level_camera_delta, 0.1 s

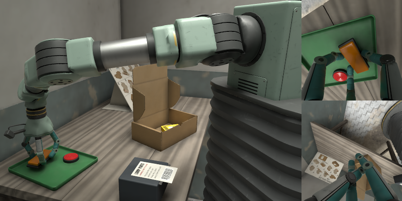R 450 183 1122, -32 91 27, -44 11 -89, 28, tips 0 34 130, 13 12 155, -13 7 155. L -369 434 760, 0 100 0, -98 0 21, 45, tips 0 36 147, 21 -18 145, -22 -17 145. Base. Camera 1286, 0 29 96, 100 0 0

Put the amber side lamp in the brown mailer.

R500500500500500500499t500500500i500500500m496502500 L540474508501497500485t500489497i497507498m504507498 B500500500
